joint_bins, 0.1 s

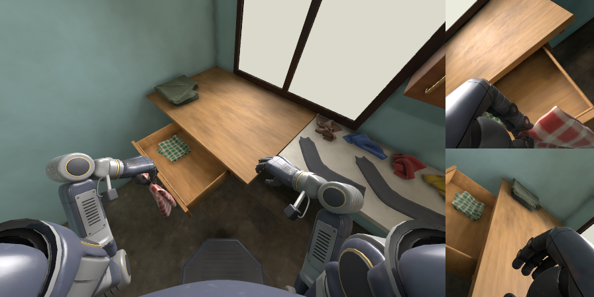R joints 12 -11 7 138 43 -86 -40, 361 -148 923, 28 19 -94, 77 54 34, 31, tips 15 24 124, 21 70 125, 4 70 125, -13 70 121, -28 72 109. L joints 79 21 -50 122 55 -110 -43, 353 263 900, 0 0 -100, -70 71 0, 0, tips 15 -33 124, 24 -48 125, 7 -47 125, -10 -43 56, -22 -42 51. Torso joints 553. Base. Head 0 52. Camera 107 1 1408, 62 0 -79, 0 -100 0

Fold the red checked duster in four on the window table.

128 128 128 128 128 128 128 85 128 128 128 128 128 128 128 128 128 128 128 128 128 128 128 131 120 125 126 121 130 119 0 128 128 128 128 128 128 128 128 128 128 128 128 128 128 128 128 128 128 128 128 128
